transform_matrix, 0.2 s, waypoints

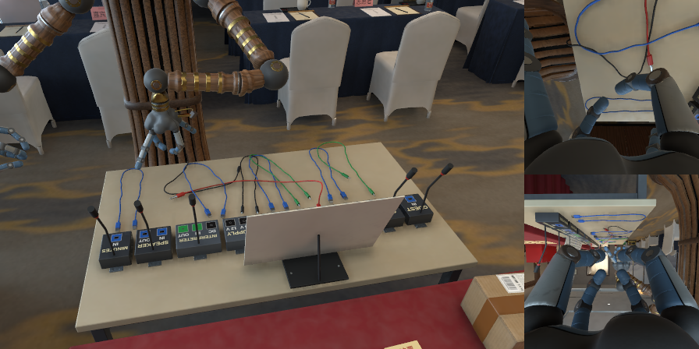R 533 -443 220, 1 88 -48, -71 34 62, 38, tips 0 -29 179, 29 0 179, 0 28 179, -29 0 179. L 465 29 135, 0 0 -100, 69 72 0, 23, tips 0 22 163, 146 0 158, 0 -21 163, -146 0 158. Base. Camera 1769 147 965, -79 15 -60, 18 98 0
right matrix: -0.707 -0.707 0.006 0.533 -0.337 0.345 0.876 -0.443 -0.622 0.617 -0.482 0.220; gripper: 0.038; thumb: 0.000 -0.029 0.179; index: 0.029 0.000 0.179; middle: 0.000 0.028 0.179; ring: -0.029 0.000 0.179
left matrix: -0.724 0.690 0.003 0.465 0.690 0.724 0.003 0.029 -0.001 0.004 -1.000 0.135; gripper: 0.023; thumb: 0.000 0.022 0.163; index: 0.146 0.000 0.158; middle: 0.000 -0.021 0.163; ring: -0.146 0.000 0.158
base: 0.000 0.000 0.000

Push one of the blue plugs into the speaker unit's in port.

right matrix: -0.707 -0.707 0.006 0.533 -0.338 0.345 0.876 -0.442 -0.622 0.617 -0.482 0.221; middle: 0.000 0.029 0.179
left matrix: -0.729 0.685 0.004 0.464 0.685 0.729 0.000 0.029 -0.003 0.003 -1.000 0.099; gripper: 0.024; index: 0.145 0.000 0.158; ring: -0.145 0.000 0.158
